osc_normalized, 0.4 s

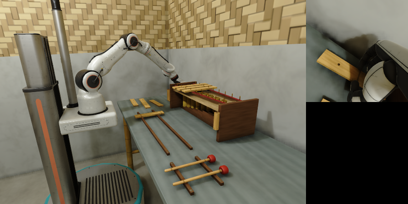R 787 286 19, 0 0 -100, 100 1 0, 17, tips 24 40 155, 25 94 156, 9 62 91, -14 58 81, -31 58 74. Base. Camera 111 -1031 434, 28 91 -29, 95 -31 -4

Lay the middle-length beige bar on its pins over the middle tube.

[-0.006, -0.028, 0.538, -0.032, 0.003, -0.033, 0.96, 0.000, 0.000, 0.000, 0.000, 0.000, 0.000, 0.000, 0.007, -0.007, 0.003, 0.009, -0.008, -0.002, 0.004, -0.006, 0.000, 0.000, 0.000]
